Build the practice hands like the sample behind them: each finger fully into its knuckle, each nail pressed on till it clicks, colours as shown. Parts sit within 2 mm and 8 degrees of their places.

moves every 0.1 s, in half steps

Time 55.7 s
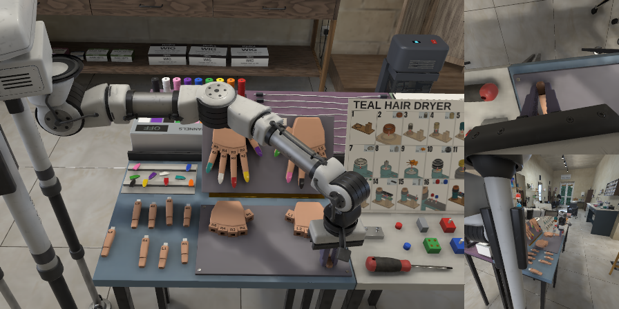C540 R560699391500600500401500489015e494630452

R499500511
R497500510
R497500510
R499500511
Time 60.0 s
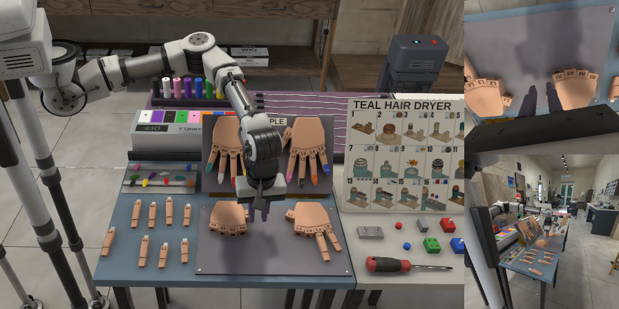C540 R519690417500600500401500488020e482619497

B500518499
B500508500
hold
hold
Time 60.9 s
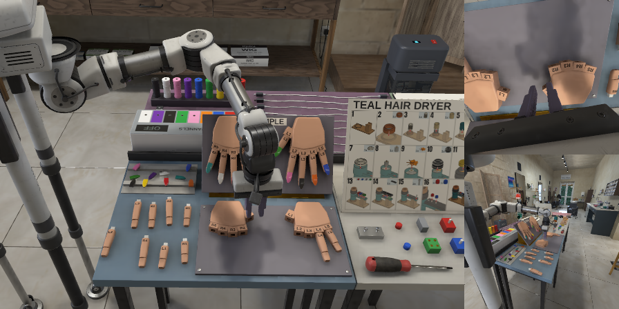C540 R518690420500600500401500488020e480619501

R472500499
R444498500
R422498500500502500500e490488523
R402498501e487480525
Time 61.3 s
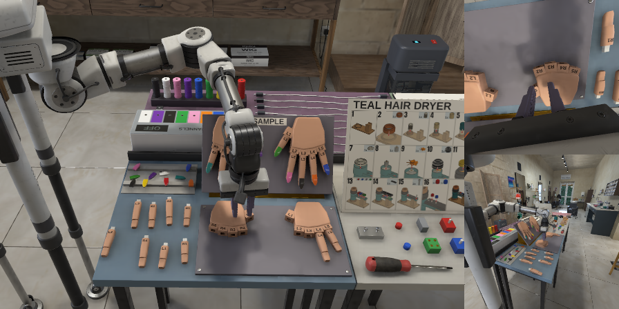C540 R507689420500600500401500489025e479618505

R392496501500504500500e487480523
R387498502501504502500e490488520
R386496500500504503500e491484515
R386498500500504503500
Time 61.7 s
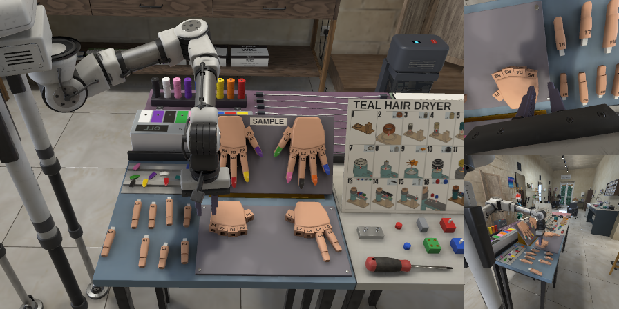C540 R485689420500600500400500491025e477614508

R386498500500504500500
R386498500500504500500
R386498500500504500500e503486485
R389500501500504503500e506486475
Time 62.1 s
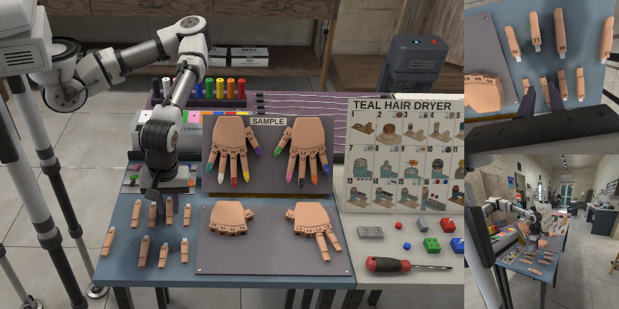C540 R461688420501600500400501494025e477612507

R393504500500504503500e510490467
R413512499
R437520501
R464522500
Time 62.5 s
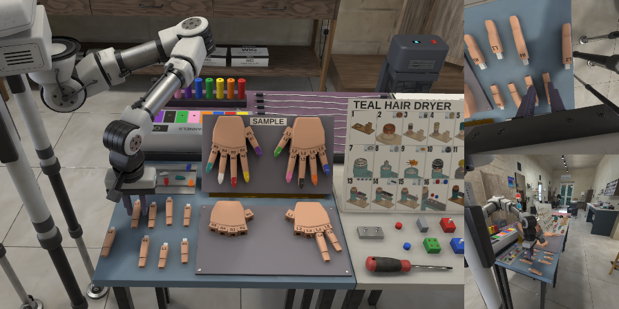C540 R443690420500600499400500496025e479611501

R484518499
hold
hold
hold
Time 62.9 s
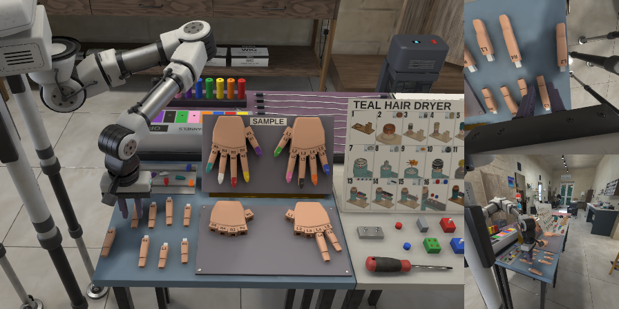C540 R441693420499600499400499496025e480612500

hold
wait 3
R502508499
R502518499502502499500
R502526499
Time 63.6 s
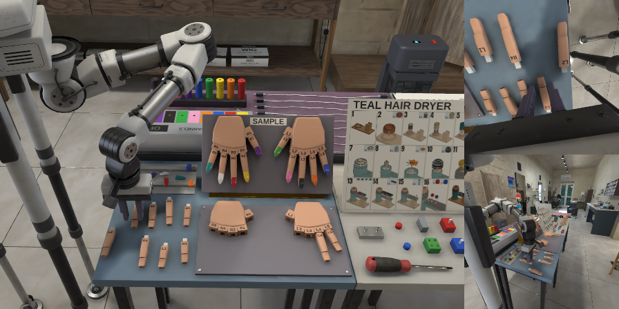C540 R442695420500600500400500497025e480613499

R502528499
R500524500
R500518500
R500512500
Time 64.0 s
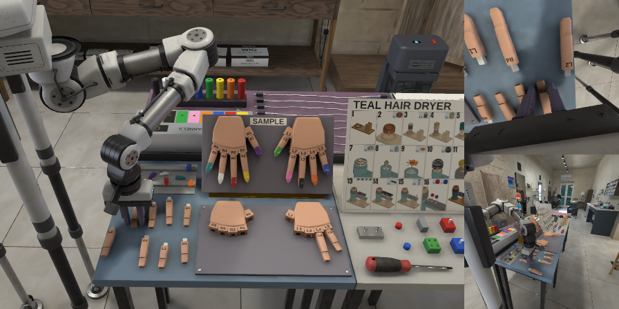C540 R442700420500600500400500497025e481616497

R500508500
hold
hold
R500500500500500500475
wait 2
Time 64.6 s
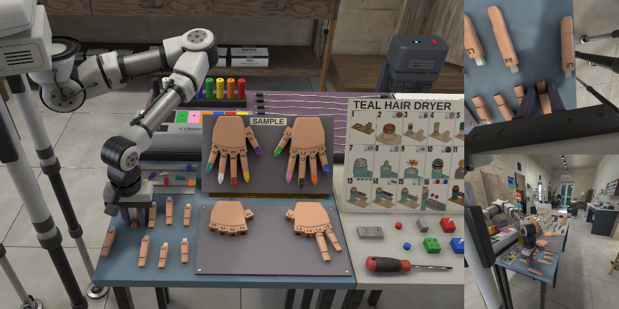C540 R442700420500600500400500497025e481617497

hold
hold
hold
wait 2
R500488500e497484502
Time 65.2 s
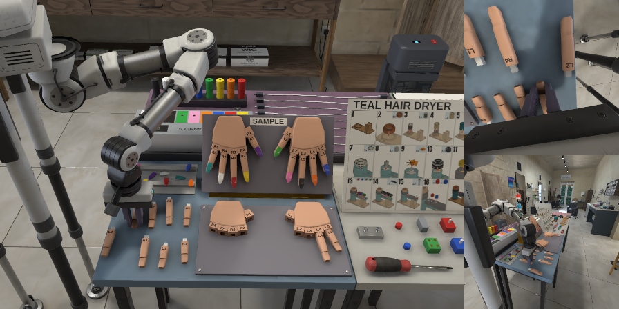C540 R442700420500600500400500497015e481617497

R502474499
R509456498
R521444494
R549450485
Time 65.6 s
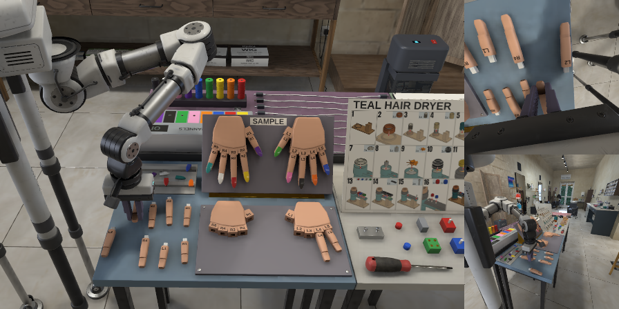C540 R443692420500600500400500497015e479612499

R579466474
R598484469498502501500e498500507
R604494467
R605498466500502500500
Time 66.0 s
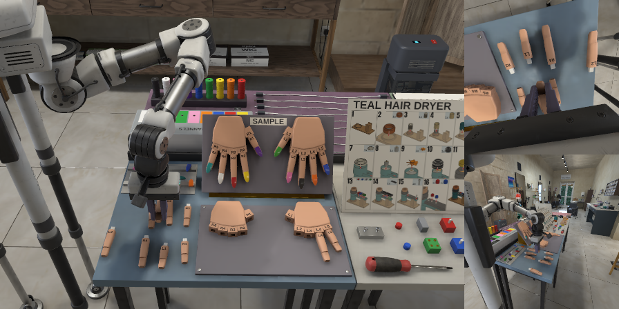C540 R462688414499600499400499498015e479612501

R605500466502502499500
R608502466500502497500e510512474
R607502468499502498500e509508473
R605500466499502498500
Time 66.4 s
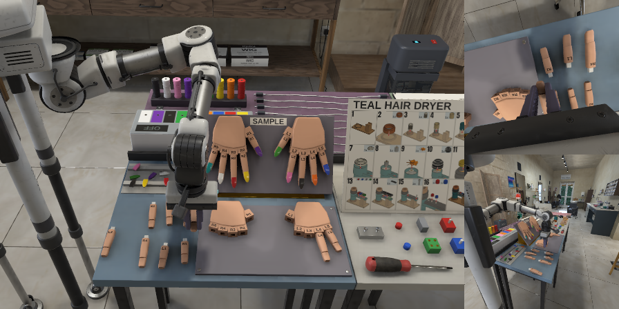C540 R483688407499600500400499499015e481615496

R605500466499502498500
R607500465500502497500
R607500465499504498500e511512449
R607500465
